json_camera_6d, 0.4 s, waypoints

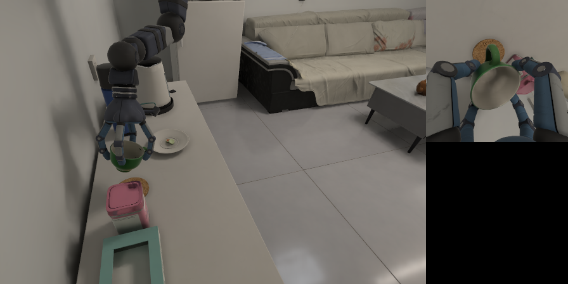R -231 35 603, -4 98 19, 9 20 -98, 79, tips 0 -50 146, 47 -1 146, 0 44 146, -48 -1 146. Base. Camera 522, 1 -79 -61
{"arm": {"position": [-0.231, 0.035, 0.603], "rotation": [0.995, 0.021, 0.098, 0.092, 0.197, -0.976], "gripper": 0.079, "thumb": [0.000, -0.050, 0.146], "index": [0.047, -0.001, 0.146], "middle": [0.000, 0.044, 0.146], "ring": [-0.048, -0.001, 0.146]}, "base": [0.000, 0.000, 0.000]}

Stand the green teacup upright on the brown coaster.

{"arm": {"position": [-0.238, 0.060, 0.602], "rotation": [0.959, 0.045, -0.279, -0.281, 0.239, -0.929], "gripper": 0.064, "thumb": [-0.001, -0.033, 0.142], "index": [0.028, -0.003, 0.142], "middle": [0.000, 0.030, 0.143], "ring": [-0.024, -0.007, 0.140]}, "base": [0.000, 0.000, 0.000]}
